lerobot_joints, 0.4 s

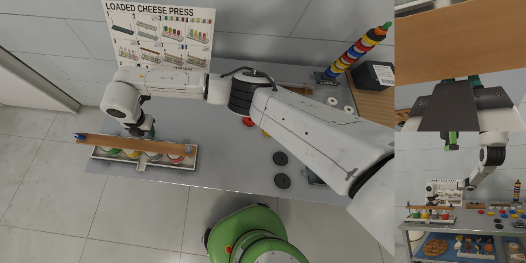R joints 13 55 -81 77 -126 90 92, 765 271 36, 0 0 -100, 51 86 0, 32. Torso joints 489. Base. Head -24 69. Camera 493 172 584, 33 -15 -93, -41 -91 0
{"j1.pos": 13.2, "j2.pos": 55.3, "j3.pos": -81.2, "j4.pos": 77.3, "j5.pos": -125.6, "j6.pos": 90.0, "j7.pos": 92.4, "grip.pos": 34, "t1.pos": 488.9, "forward.pos": 0.0, "left.pos": 0.0, "turn_left.pos": 0.0, "pan.pos": -24.0, "tilt.pos": 68.7}

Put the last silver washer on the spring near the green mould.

{"j1.pos": 12.8, "j2.pos": 53.8, "j3.pos": -82.2, "j4.pos": 74.8, "j5.pos": -127.0, "j6.pos": 87.2, "j7.pos": 91.4, "grip.pos": 34, "t1.pos": 489.0, "forward.pos": 0.0, "left.pos": -0.1, "turn_left.pos": 0.0, "pan.pos": -24.0, "tilt.pos": 68.7}
